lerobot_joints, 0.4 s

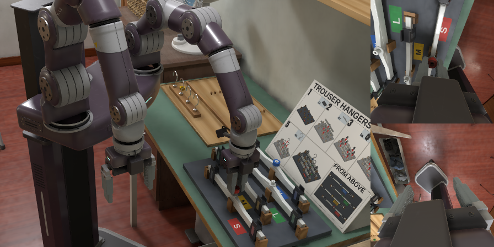R joints 20 5 23 127 0 25 11, 311 -279 211, 0 0 -100, -52 -85 0, 94. L joints -25 44 29 66 0 41 -14, 493 -15 108, 0 0 -100, -64 -77 0, 20. Torso joints 763. Base. Camera 780 -980 931, -36 76 -53, 89 46 6
{"right_j1.pos": 19.8, "right_j2.pos": 5.5, "right_j3.pos": 23.0, "right_j4.pos": 127.0, "right_j5.pos": 0.2, "right_j6.pos": 24.8, "right_j7.pos": 11.4, "right_grip.pos": 100, "left_j1.pos": -25.3, "left_j2.pos": 43.9, "left_j3.pos": 29.1, "left_j4.pos": 65.7, "left_j5.pos": -0.3, "left_j6.pos": 41.2, "left_j7.pos": -14.1, "left_grip.pos": 22, "t1.pos": 762.5, "forward.pos": 0.0, "left.pos": 0.0, "turn_left.pos": 0.0}

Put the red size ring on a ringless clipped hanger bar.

{"right_j1.pos": 19.8, "right_j2.pos": 5.4, "right_j3.pos": 23.0, "right_j4.pos": 127.0, "right_j5.pos": 0.2, "right_j6.pos": 24.8, "right_j7.pos": 11.4, "right_grip.pos": 100, "left_j1.pos": -25.3, "left_j2.pos": 45.4, "left_j3.pos": 29.5, "left_j4.pos": 65.1, "left_j5.pos": -0.3, "left_j6.pos": 40.1, "left_j7.pos": -14.1, "left_grip.pos": 0, "t1.pos": 762.5, "forward.pos": -0.2, "left.pos": 0.1, "turn_left.pos": 0.0}
